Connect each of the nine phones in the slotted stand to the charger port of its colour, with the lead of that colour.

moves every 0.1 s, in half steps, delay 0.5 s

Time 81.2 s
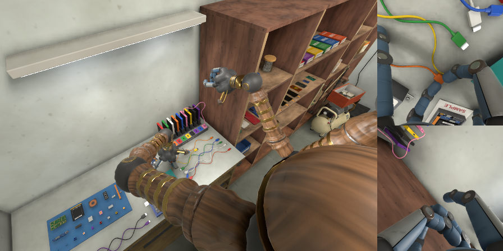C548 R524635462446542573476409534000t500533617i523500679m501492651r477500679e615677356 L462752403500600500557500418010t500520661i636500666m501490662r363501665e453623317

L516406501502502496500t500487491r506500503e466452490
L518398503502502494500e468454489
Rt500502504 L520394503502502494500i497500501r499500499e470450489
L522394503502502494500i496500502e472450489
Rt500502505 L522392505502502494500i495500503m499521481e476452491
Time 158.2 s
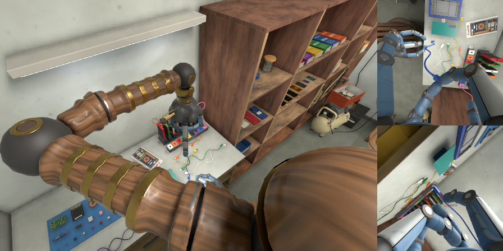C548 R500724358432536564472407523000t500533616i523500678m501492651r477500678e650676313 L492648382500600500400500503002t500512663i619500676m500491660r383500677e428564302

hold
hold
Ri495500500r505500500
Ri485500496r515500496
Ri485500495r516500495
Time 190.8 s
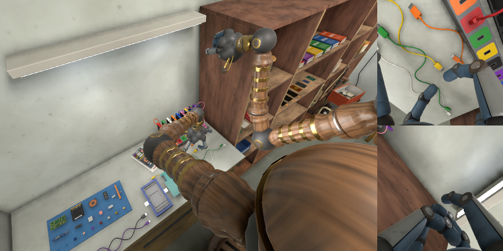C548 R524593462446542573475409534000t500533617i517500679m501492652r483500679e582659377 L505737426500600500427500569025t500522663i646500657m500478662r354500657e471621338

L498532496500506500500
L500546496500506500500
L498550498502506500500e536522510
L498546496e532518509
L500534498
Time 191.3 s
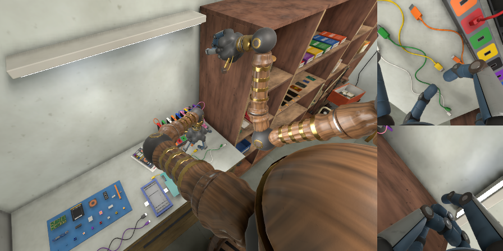C548 R524593462446542573475409534000t500533616i517500679m501492651r483500679e582659377 L505737426500600500427500569025t500522663i646500657m500478662r354500657e471621338

L500524496
L500514496
L502506496
hold
hold
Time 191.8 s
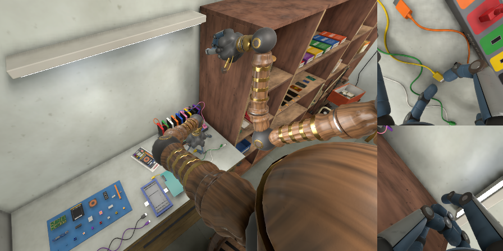C548 R524593462446542573475409534000t500533617i517500679m501492652r483500679e582659377 L504750426500600500431500572025t500522663i646500657m500478662r354500657e477626339

Lm500500501
hold
R500498498 L500504498
L500506498
Lt500501501
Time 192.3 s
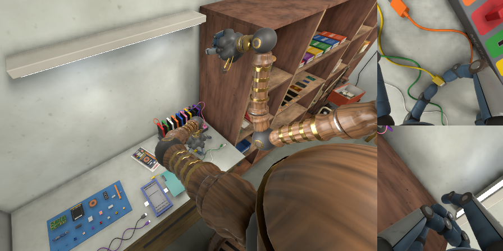C548 R524593462446542573475409534000t500533616i517500679m501492651r483500679e582659377 L504753426500600501430499572024t500522662i646500657m500478662r354500657e480628339

hold
hold
Lt500496501m500504501
hold
L502506496t500496501m500504501
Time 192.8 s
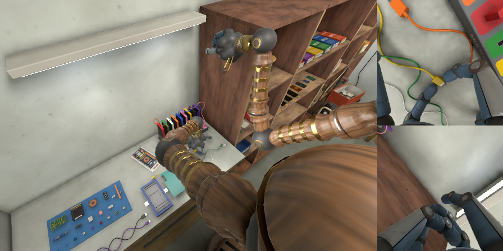C548 R524593462446542573475409534000t500533617i517500679m501492652r483500679e582659377 L504753426500600501430499572024t500522662i646500657m500478662r354500657e480628339

Lt500496501m500504501
Lt500496501m500504501
Lt500501500m500500501
Lt500496496i498500502m500508494r504500503
Lt500491491i495500504m500516487r507500506
Lt500486489i492500506m500520483r508500506
Lt500487491i492500506r508500506
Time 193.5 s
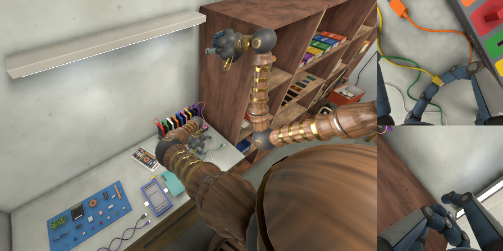C548 R523593462446542573475409534000t500533617i517500679m501492652r483500679e582659377 L504753426500600501430499572014t500517662i646500657m500483662r354500657e480628339

Li492500506m500519485r508500506
Li492500506r508500506
Lm500520485
hold
Li492500506r508500506
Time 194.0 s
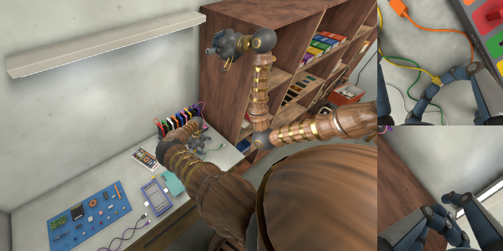C548 R523593462446542573475409534000t500533617i517500679m501492652r483500679e582659377 L504753426500600501430499572010t500515660i643500660m500485660r359500662e480628340

hold
hold
L498490494500494500500
L494474492500488500500
L490450490500478500500t500487490i492500505m500521484r508500505
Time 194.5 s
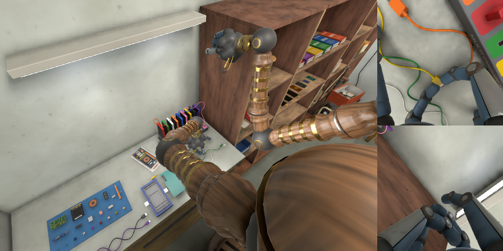C548 R524593462446542573475409534000t500533617i517500679m501492652r483500679e582659377 L504753426500600501430500572010t500515661i641500661m500485661r361500663e480628340

L492430490498468500500i492500505r508500505
L496412494498458500500i492500505r508500505e460464494
L504400498498450498500i494500504r508500505e462458498
L508392504498446498500i494500504r507500504e468458501
L510392506498444498500i494500504e476462503
L508398504498442498500i493500504e480466503
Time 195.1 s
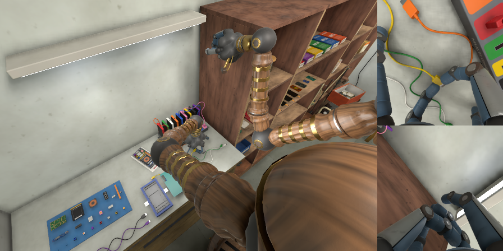C548 R524593462446542573475409534000t500533616i517500679m501492651r483500679e582659377 L503748425500600501424500565010t500515661i633500667m500485661r369500669e475626337

L502408500496442500500i493500504e484470501
L494430494496442498500e486482497
L485450487498442498500e482492489
L479464483498442498500e483500483
L479468481498442498500e483502481
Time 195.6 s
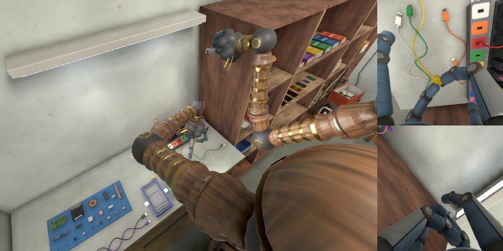C548 R523593462446542573475409534000t500533617i517500679m501492652r483500679e582659377 L504721425501600501403501523010t500515662i624500673m500485662r380500676e463615335

L477470481498442498500e485502483
L479472481498442500500
L479470481498442500500
R502502496 L479472481498442498500
R502520494 L479470483498442498500e487502481
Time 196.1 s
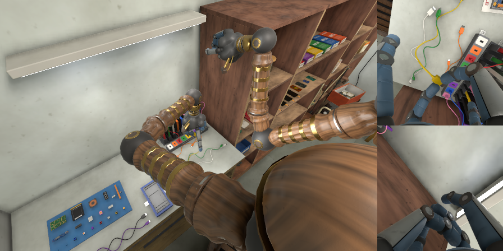C548 R524593462446542573475409534000t500533617i517500679m501492652r483500679e582659377 L501704424502600500405502468010t500515662i617500677m500485662r381500676e456611331

R502544492 L477472481496442500500e487498483
R505572488 L479470481498442500500e489504483
R507592484 L479472481498442500500e489508479
R507600482 L479472481498442498500e491506482
R505602484 L479470483498442498500e491506482
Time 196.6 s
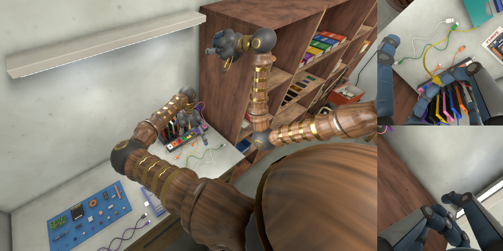C548 R523593462446542573475409534000t500533617i517500679m501492652r483500679e582659377 L495696419503600500437502422010t500515662i617500677m500485662r381500676e451612324

R505604484 L481470483498444500500e493506484
R505606484 L481470485498448500500e493504486
R503604486 L486466489498462500500
R503604486 L492460492500478500500
R505602484 L496458496500490500500
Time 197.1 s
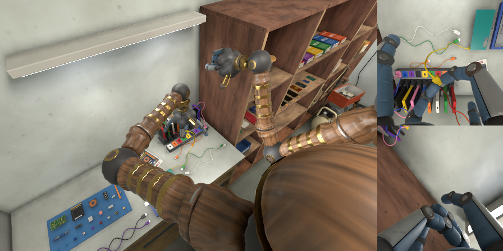C548 R524614459447542573475409534000t500533617i517500679m501492652r483500679e597671362 L488688414504600501489501401010t500515662i617500677m500485662r381500676e447613317

R507604484 L500460498
R507604484500498500500 L502466498
R505602482 L504474498
R505596476500498500500 L504480500
R508590466500494500500 L502480500e498484508
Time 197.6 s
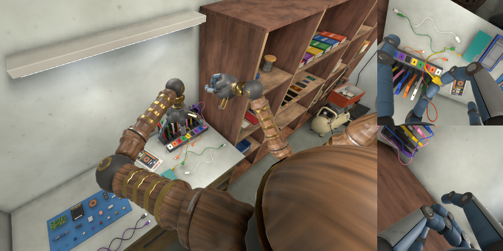C548 R524643455447542573475409534000t500533617i517500679m501492652r483500679e617679344 L483679411504600502530500405010t500515662i617500677m500485662r381500676e444613312

R508578446498488500500 L500480498
R511566426498486498500 L502480496
R514558417498484498500 L504480496
R512556412496480498500 L502480498
R512556412496480498500 L502482498
